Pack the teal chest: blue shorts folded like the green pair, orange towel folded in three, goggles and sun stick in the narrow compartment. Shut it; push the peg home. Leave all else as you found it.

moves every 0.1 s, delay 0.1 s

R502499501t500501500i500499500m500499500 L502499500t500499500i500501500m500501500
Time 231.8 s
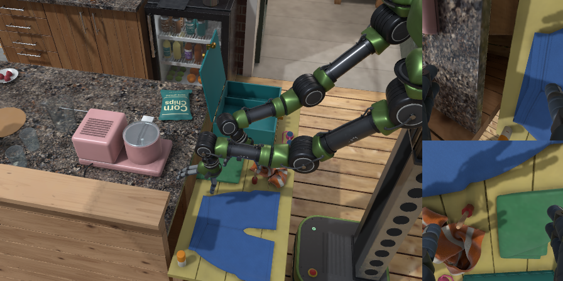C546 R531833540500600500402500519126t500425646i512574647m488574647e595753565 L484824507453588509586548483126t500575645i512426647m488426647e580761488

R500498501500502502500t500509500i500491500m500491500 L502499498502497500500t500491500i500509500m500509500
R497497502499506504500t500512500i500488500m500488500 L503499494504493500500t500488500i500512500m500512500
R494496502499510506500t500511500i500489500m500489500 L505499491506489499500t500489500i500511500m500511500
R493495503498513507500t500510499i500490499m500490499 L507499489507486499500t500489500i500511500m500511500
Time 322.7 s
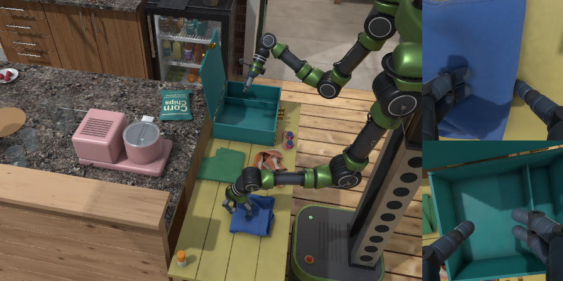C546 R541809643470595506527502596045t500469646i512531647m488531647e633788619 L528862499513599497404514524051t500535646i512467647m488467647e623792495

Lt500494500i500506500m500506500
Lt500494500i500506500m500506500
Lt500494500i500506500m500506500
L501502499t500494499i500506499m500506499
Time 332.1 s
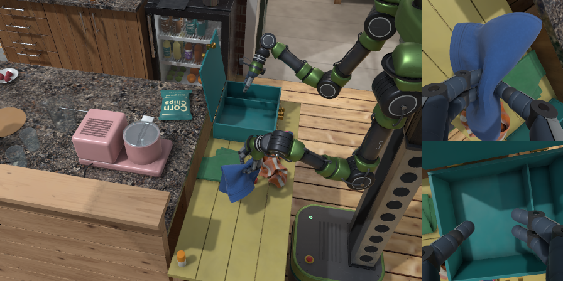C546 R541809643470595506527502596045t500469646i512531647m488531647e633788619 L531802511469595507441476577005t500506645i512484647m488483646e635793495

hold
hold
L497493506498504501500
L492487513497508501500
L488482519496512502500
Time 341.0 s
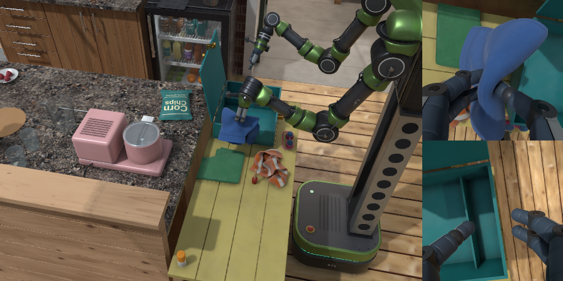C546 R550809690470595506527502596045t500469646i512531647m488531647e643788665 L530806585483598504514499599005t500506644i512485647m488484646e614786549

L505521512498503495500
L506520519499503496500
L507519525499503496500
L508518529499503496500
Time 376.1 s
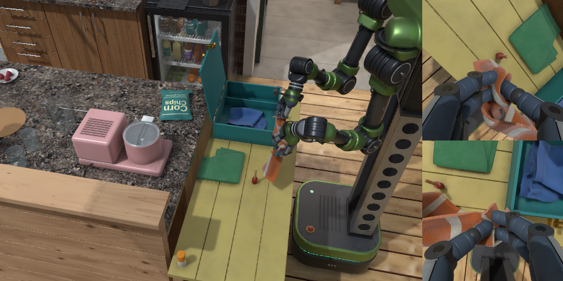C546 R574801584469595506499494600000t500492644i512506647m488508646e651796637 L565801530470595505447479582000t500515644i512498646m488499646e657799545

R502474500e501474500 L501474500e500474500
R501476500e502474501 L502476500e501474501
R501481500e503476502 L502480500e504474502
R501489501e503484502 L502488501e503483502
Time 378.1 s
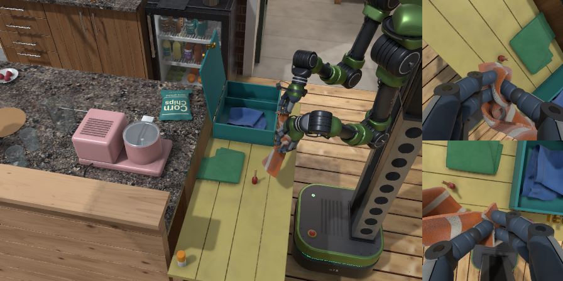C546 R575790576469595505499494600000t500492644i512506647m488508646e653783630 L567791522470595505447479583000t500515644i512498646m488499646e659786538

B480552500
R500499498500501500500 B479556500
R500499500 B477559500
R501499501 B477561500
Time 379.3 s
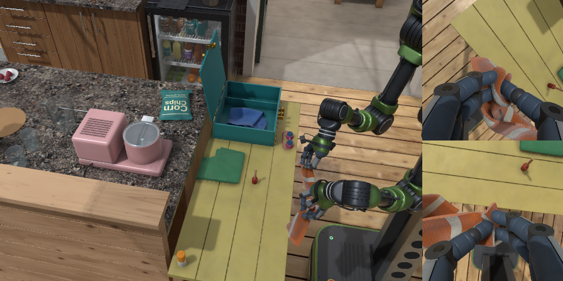C546 R588790502469595506500493600000t500492644i512506647m488508646e666783558 L580791448470595506447479582000t500515644i512498646m488499646e672786466

B495513500
hold
hold
hold
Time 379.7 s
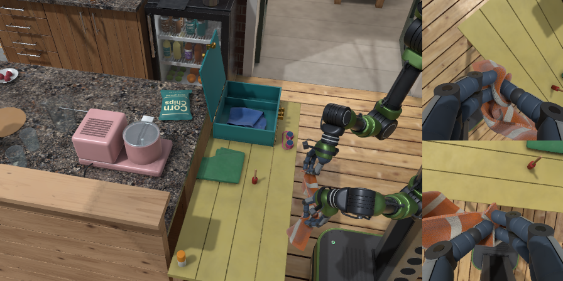C546 R589790497469595506500494600000t500492644i512506647m488508646e667783551 L581791443470595506447479582000t500515644i512498646m488499646e673786459

hold
hold
hold
hold
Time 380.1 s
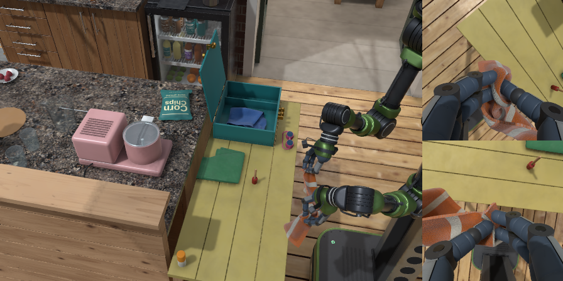C546 R589790498469595506500494600000t500492644i512506647m488508646e667783551 L580791443470595505447479582000t500515644i512498646m488499646e673786459

hold
hold
hold
hold
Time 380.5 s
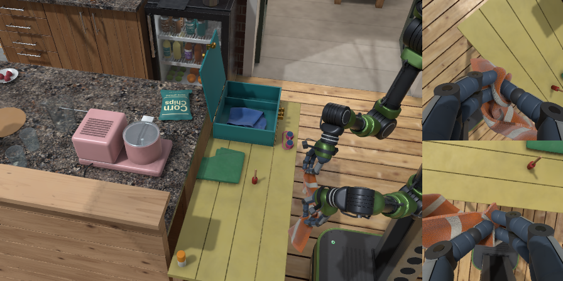C546 R589790497469595506500494600000t500492644i512506647m488508646e667783551 L580791443470595505447479582000t500515644i512498646m488499646e673786459

hold
R502499501 L502499502 B500501500
R502499503 L502499503 B500503500
R502499505 L502499505 B500504500
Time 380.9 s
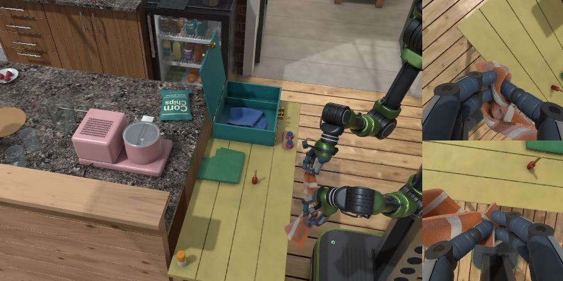C546 R589790497469595506500494600000t500492644i512506647m488508646e667783551 L581791443470595505447479582000t500515644i512498646m488499646e673786459

R501500506 L501499506 B499505500
R501500507 L502499507 B499506500
R502499509 L502499509 B499507500
R503499510 L503499510 B499508500
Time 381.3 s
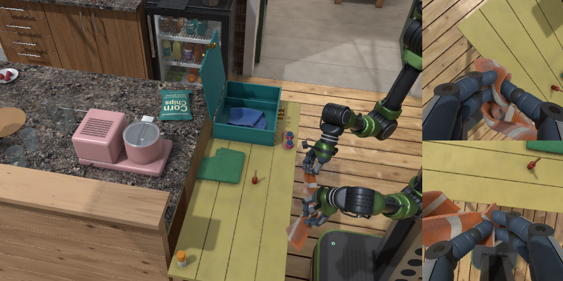C546 R589790497469595506500494600000t500492644i512506647m488508646e667784550 L581791443470595505447479582000t500515644i512498646m488499646e673786457

R503499511 L502500511 B499509500
R503500513 L502500512 B499510500
R502500514 L502500513 B499511500
R502500515 L503499515 B499512500
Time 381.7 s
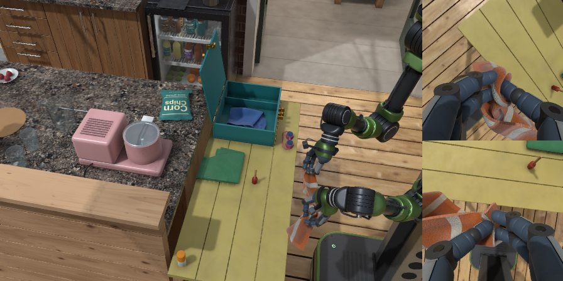C546 R589790497469595506500494600000t500492644i512507647m488508646e668784547 L580791443470595505447479582000t500515644i512498646m488499646e675785453

R502499515 L503499516 B499513500
R503499516 L503499517 B499513500
R503499517 L503499517 B498514500
R503499519 L503499518 B498515500
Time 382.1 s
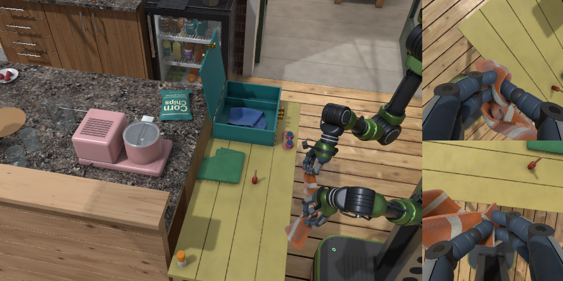C546 R589790497469595506500494600000t500492644i512507647m488508646e669784544 L580791443470595505447479582000t500515644i512498646m488499646e677785448

R503499519 L503499519 B498515500
R503499519 L503499519 B499516500
R503500520 L503499520 B499516500
R503500521 L503499521 B498517500
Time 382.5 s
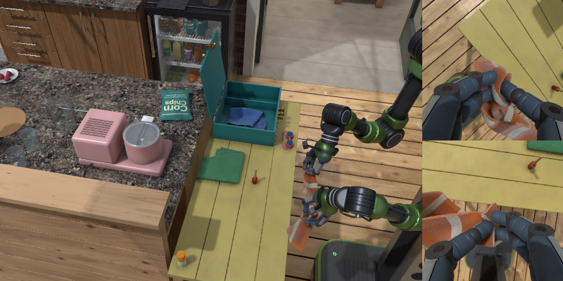C546 R589790497469595506500494600000t500492644i512507647m488508646e671785540 L580791442470595505447479582000t500515644i512498646m488499646e679785441

R503500521 L503500521 B498517500
R504499521 L504499521 B498517500
R504499521 L504499521 B498517500
R503499522 L503499522 B498517500
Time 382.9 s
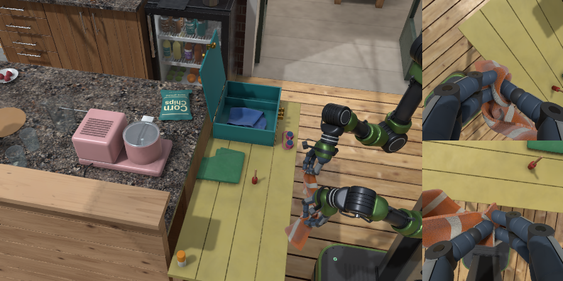C546 R589790497469595506500494600000t500492644i512507647m488508646e673785534 L580791442470595505447479582000t500515644i512498646m488499646e681784431

R503500522 L503500522 B498517500
R503500521 L503500521 B498517500
R503500521 L503499521 B498517500
R504499520 L503499521 B499517500
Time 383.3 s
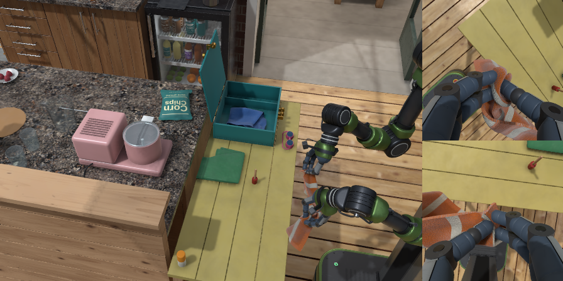C546 R589790497469595506500494600000t500492644i512507647m488508646e674786529 L580791442470595505447479582000t500515644i512498646m488499646e681784422

R503499521 L503499521 B499516500
R503499520 L503499520 B498516500
R503499520 L503499519 B498516500
R504499519 L504499519 B498515500
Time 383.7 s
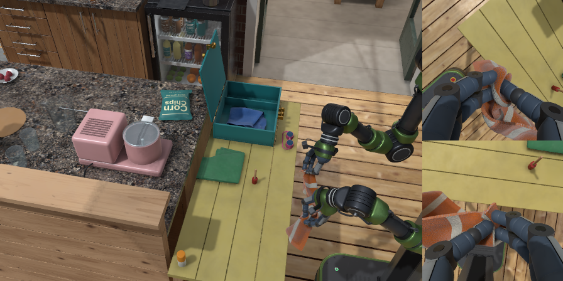C546 R589790497469595506500494600000t500492644i512507647m488508646e675786523 L580791443470595505447479582000t500515644i512498646m488499646e680784412

R503499517 L503499518 B499514500
R502500517 L503500518 B499514500
R502500517 L502500517 B499513500
R502500516 L502499515 B498512500
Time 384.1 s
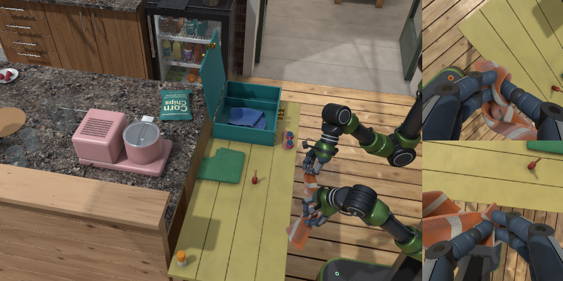C546 R589790497469595506500494600000t500492644i512507647m488508646e676786517 L580791443470595505447479582000t500515644i512498646m488499646e678784404

R503499514 L503499514 B498511500
R504499513 L504499513 B499510500
R503499512i500477487 L504499512 B499509500
R502500511 L502499511 B499509500
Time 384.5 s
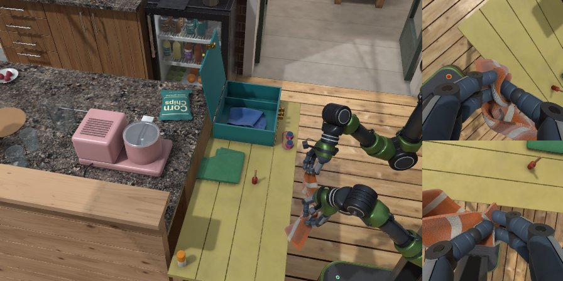C546 R589790497469595506500494600000t500492644i512507647m488508646e676786513 L581791443470595505447479582000t500515644i512498646m488499646e676785398

R501500510 L501499510 B499508500
R502500508 L501499508 B500506500
R502499507 L502499507 B500505500
R502499506 L502499506 B500504500
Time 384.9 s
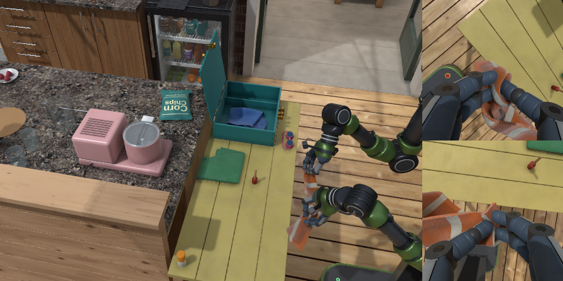C546 R589790497469595506500494600000t500492644i512507647m488508646e676786509 L580791443470595505447479582000t500515644i512498646m488499646e674785395

R502499505 L502500505 B499503499
B500502500
hold
L501499501
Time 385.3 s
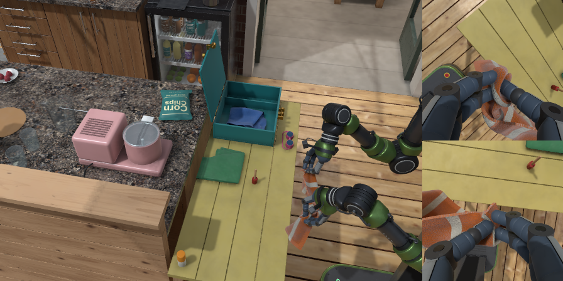C546 R589790498469595506500494600000t500492644i512507647m488508646e676786508 L580791443470595505447479582000t500515644i512498646m488499646e673785393

hold
hold
hold
hold
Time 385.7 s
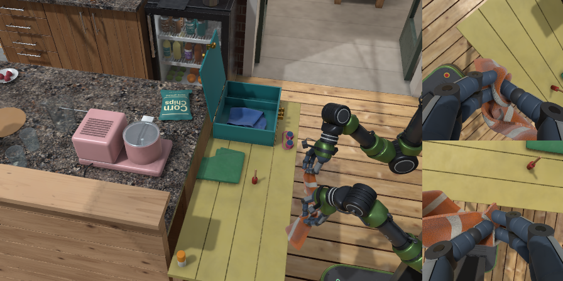C546 R589790498470595506500494600000t500492644i512507647m488508646e676786508 L580791444470595505447479582000t500515644i512498646m488499646e673785393

hold
hold
hold
hold
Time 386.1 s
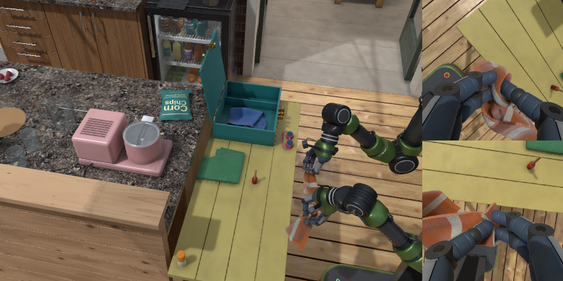C546 R589790498469595506500494600000t500492644i512507647m488508646e676786508 L580791443470595505447479582000t500515644i512498646m488499646e673785393

hold
hold
hold
hold
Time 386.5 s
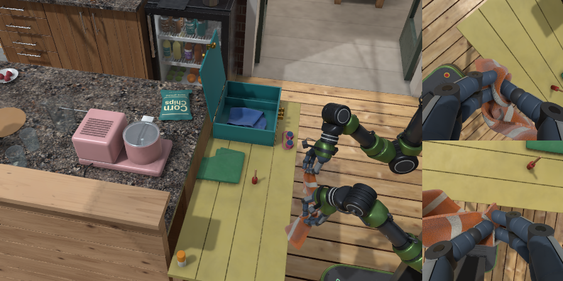C546 R589790498469595506500494600000t500492644i512507647m488508646e676786508 L580791444470595505447479582000t500515644i512498646m488499646e673785393

hold
hold
hold
hold
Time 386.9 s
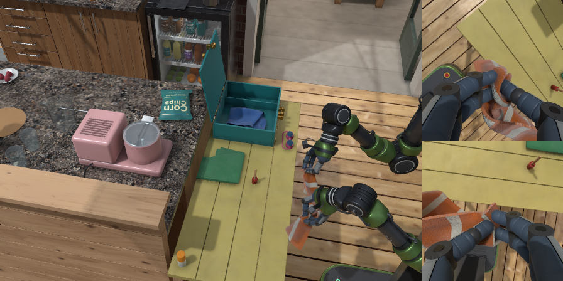C546 R589790498469595506500494600000t500492644i512507647m488508646e676786508 L580791443470595505447479582000t500515644i512498646m488499646e673785393

hold
R502504501500501500500 L501504499499503500500
R503509502499503500500 L501508498498506501500
R504514502499504500500 L501513496498509501500
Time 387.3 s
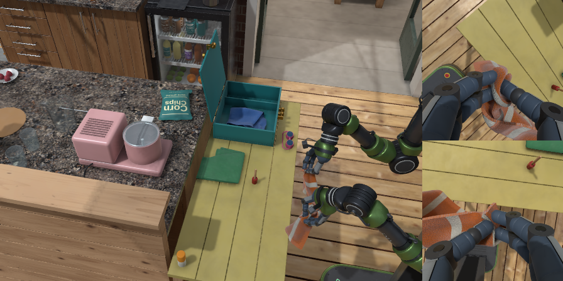C546 R589791498470595506500494600000t500492644i512507647m488508646e676786508 L580791443470595505449480583000t500515644i512498646m488499646e673785393

R505516503499505501500 L501515496498510501500
R505517503499505501500 L501516495497511501500
R505517503498505501500 L501517495496512501500
R504517503498505501500 L501518495496513501500
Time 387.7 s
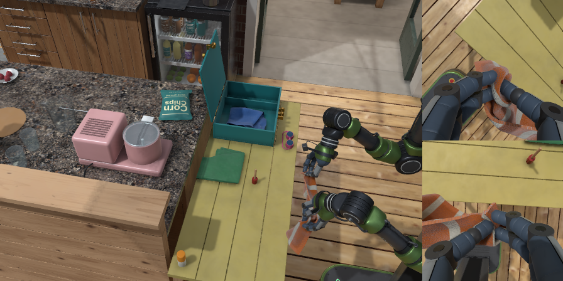C546 R590797499470595506506495600000t500492644i512507647m488508646e682786508 L580797442470595506459482590000t500515644i512498646m488499645e675785393

R505518503498505501500 L500518495496513501500
R505518503499505500500 L500517495497512501500
R505517503499505500500 L501516495497511501500
R504515503499505501500 L501515496497510501500
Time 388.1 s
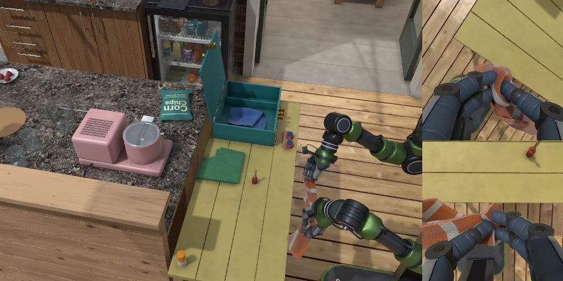C546 R591803500470595506512497599000t500492644i512507647m488508646e688786507 L580803440470595506473486595000t500515644i512498646m488499645e677784393

R504513503499504501500 L501513496497509501500
R504509502 L501509497
L501504499499503500500
R501501500
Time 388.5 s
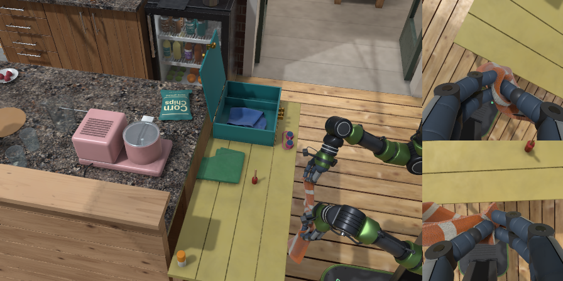C546 R592807501469595506516499599000t500492644i512507647m488508646e692785507 L580807439469595506482488598000t500515644i512498646m488499645e678784394

L501499500500501500500
hold
hold
hold
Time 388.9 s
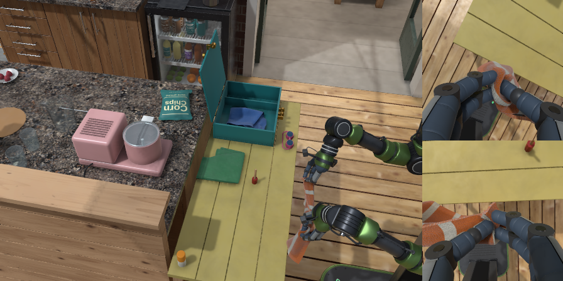C546 R592808501469595506516499599000t500492644i512507647m488508646e692785507 L580808439469595506483488598000t500515644i512498646m488499645e678784394

hold
hold
R501499499 L501500498
hold
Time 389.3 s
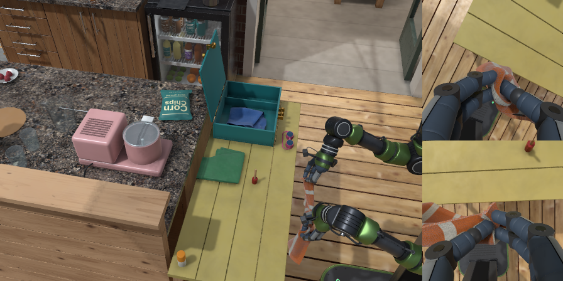C546 R592808501469595506516499599000t500492644i512507647m488508646e692785507 L580808439469595506483488598000t500515644i512498646m488499645e678784394

hold
hold
hold
hold
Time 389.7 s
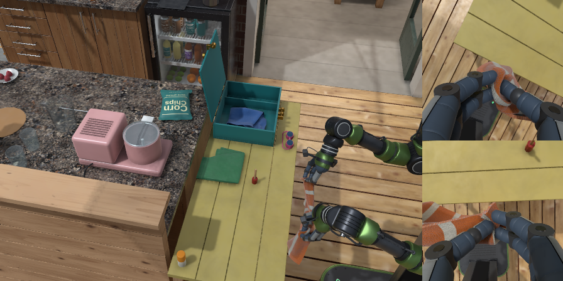C546 R592808501469595506516499599000t500492644i512507647m488508646e692785507 L580808439469595506483488598000t500515644i512498646m488499645e678784394

hold
hold
hold
hold
hold
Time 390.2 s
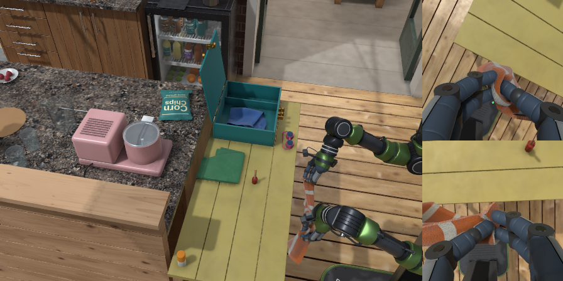C546 R592808501469595506516499599000t500492644i512507647m488508646e692785507 L580808439469595506483488598000t500515644i512498646m488499645e678784394

R504507499499501500500 L504506500500499500500
R507515498 L507514500500498500500
R510520498 L509520500501498500500
R510519498 L510519499501498500500
